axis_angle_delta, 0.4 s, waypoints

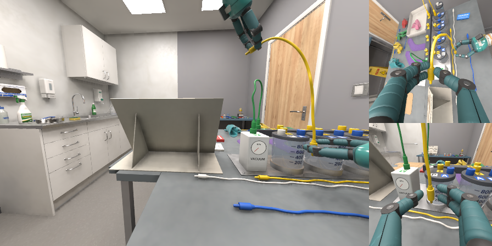R 607 -252 127, 93 34 -17, 35 -93 6, 27, tips 0 -23 145, 12 21 147, -12 22 147. L 623 -82 414, 45 -54 -71, -88 -15 -45, 6, tips 0 14 144, 12 -9 146, -12 -11 146. Base. Camera 198 22 241, 96 24 -14, 24 -97 0

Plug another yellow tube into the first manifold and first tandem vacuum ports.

right gripper: 1.9; thumb: 0.0 0.5 -0.1; index: 0.0 -0.4 -0.1; middle: 0.0 -0.5 -0.1
left position: 0.0 0.0 0.0; rotation: 0.60 0.67 -0.44 0.8; gripper: 0.0; thumb: 0.0 -2.6 -1.4; index: 0.0 2.0 -1.0; middle: 0.0 2.1 -1.1
base: 0.0 0.0 0.0
